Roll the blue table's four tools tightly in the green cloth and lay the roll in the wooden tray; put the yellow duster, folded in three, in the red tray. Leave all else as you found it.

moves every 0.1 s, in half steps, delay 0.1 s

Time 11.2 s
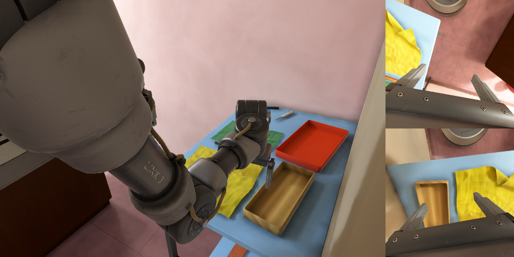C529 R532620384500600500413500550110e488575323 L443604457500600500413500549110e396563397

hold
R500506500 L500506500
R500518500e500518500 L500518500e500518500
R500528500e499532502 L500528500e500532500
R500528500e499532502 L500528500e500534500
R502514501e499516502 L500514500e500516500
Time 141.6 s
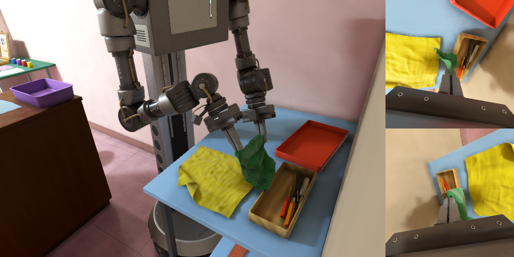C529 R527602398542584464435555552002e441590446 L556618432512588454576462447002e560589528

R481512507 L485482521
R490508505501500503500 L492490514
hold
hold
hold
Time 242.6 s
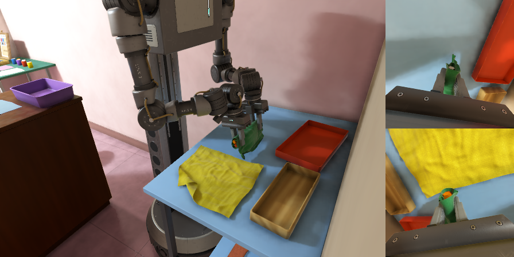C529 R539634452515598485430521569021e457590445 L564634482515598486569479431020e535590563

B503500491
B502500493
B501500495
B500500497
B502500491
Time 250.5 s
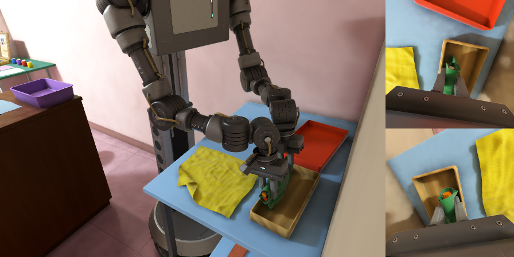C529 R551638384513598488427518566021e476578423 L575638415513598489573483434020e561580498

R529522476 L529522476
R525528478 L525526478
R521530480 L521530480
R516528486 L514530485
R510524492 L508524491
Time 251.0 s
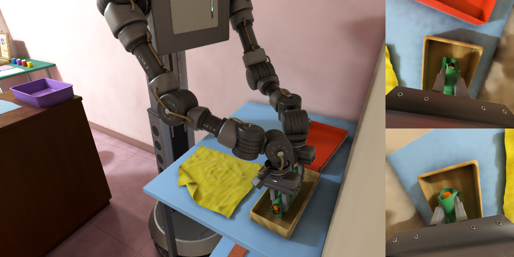C529 R559646377513598488427518566021e486569415 L583646408513598489573483434020e566574488

R504514498 L505512496
L501502498
hold
hold
hold
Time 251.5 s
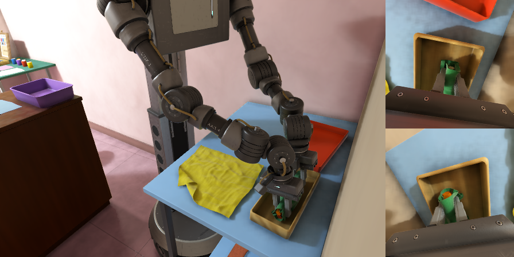C529 R559648376513598488427518566021e487568415 L584648408513598489573483434020e567573487

hold
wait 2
R499500502500498500510 L499498502500500500510
R496500502500500500513 L498498503500500500514
R496498502 L496498502
R496498502500500500508 L495498504500500500514
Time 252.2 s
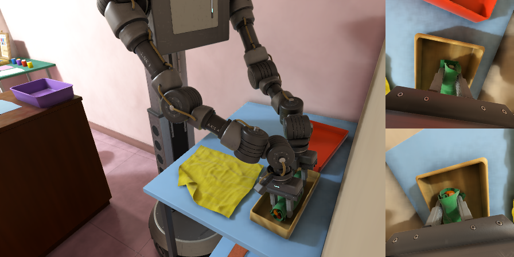C529 R559648377513598488427518566034e487568415 L583648408513598489573483434034e567573488

R496496502 L495498504
R495496504500500500507 L497498505500500500507
R495498504 L495496504
R495498504 L495496504
hold
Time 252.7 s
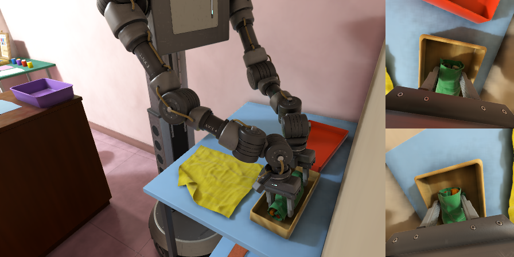C529 R558648377513598488427518566049e485570416 L582648409513598489573483434049e566574489

R499496502 L499498502
R498484503 L498484503
R495468504 L495468504
R492452505 L494454506
R493446507 L493446507
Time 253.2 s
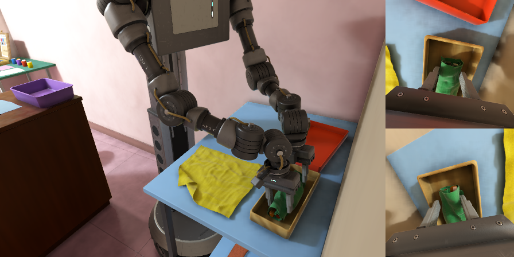C529 R557641378514598488427518566049e482573417 L581641410513598489573482434049e565576492

R493448507 L493448507
R494456506 L494456506
R496474502 L497474501
L498490499
hold
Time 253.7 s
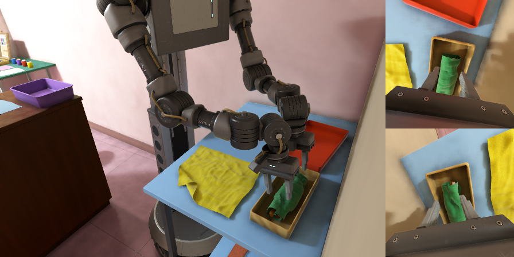C529 R556632380514598488427518566049e481574420 L580632411513598489573482434049e563577493

L500500500
hold
hold
R501498503 L499500502
L497500501
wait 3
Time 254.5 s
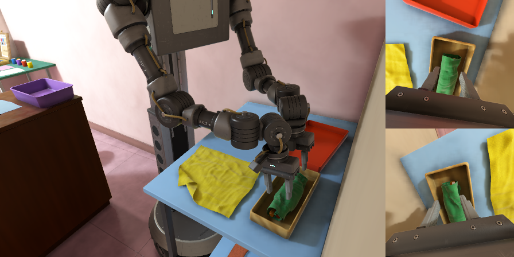C529 R556632380513598488427518566049e481574420 L580632411513598489573483434049e563577493

Re500502507
Re501508517
Re502510523
Re502508523
Re504506521
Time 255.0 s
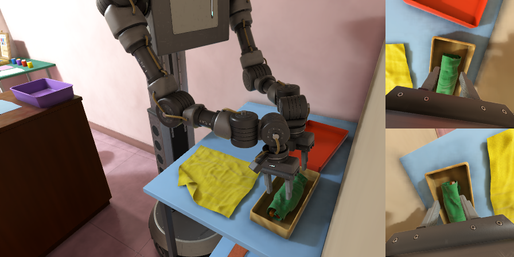C529 R556632380514598489427518566049e481576423 L580632411513598489573483434049e563578493

Re505504519
Re507504516
R497498501499498502487e505504515 L500500500500500500487
R475502513499492502500e485516521 L494502506501498503500
R450506528501484503500 L487504513502498504500
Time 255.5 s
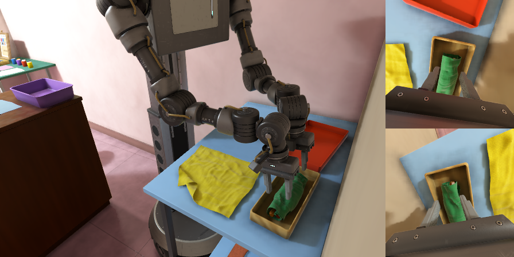C529 R555632380513598489426517565049e483577428 L579632411513598489573483434046e563578493

R420510542502478504500 L479508522502498504500
R403510551504472505500 L474508526503496502500
R398510555503470507500 L471510529504496505500
R397510556503468507500 L469512531504496505500
R397512556503468507500 L467514534503496507500
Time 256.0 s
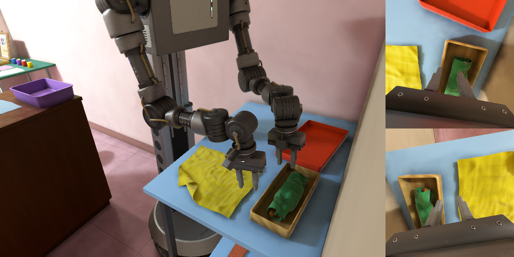C529 R532634392511599494412513546036e466586440 L573635417509599492576488436036e559580497

R398512555503468507500 L466514536501496506500
R395512555502468508500 L465514535501494506500
R397512556502468508500 L465514535501494506500
R398512555502468508500e434502572 L466514533501496506500
R396512554502468508500e434496572 L469512531500496504500
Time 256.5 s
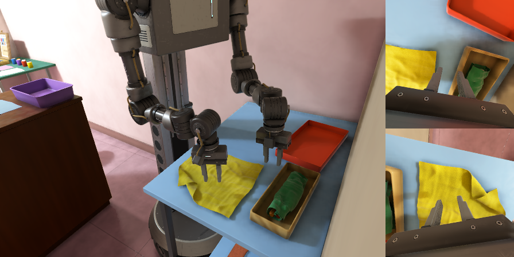C529 R502638408506600499401506515036e444591464 L563639427504600494579493439036e551585507

R399512553502470508500e435490571 L475510525500498504500
R402512552500472507500e438484570 L479510522500498504500
R416510545501476506500e447484559 L481508519502498504500
R438506532500480504500e459486543 L485506517503498502500
R466504517501488503500e476492523
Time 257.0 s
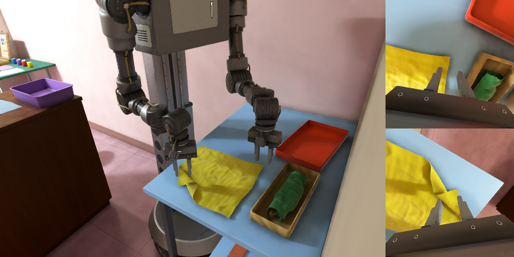C529 R480640420501600500400501493036e432588478 L558641432501600494581496441036e547587511

R488502504e491496506 L499502502
hold
hold
R499518502500502500500
R499534502499504497500
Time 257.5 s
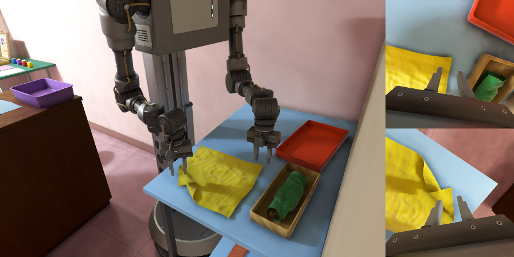C529 R477642421500600500401500490036e428586481 L557641433501600495581496441036e547587512

R497544501499506497500
R498544499
R500538500500502500500
R502530501500502500491
R504518500
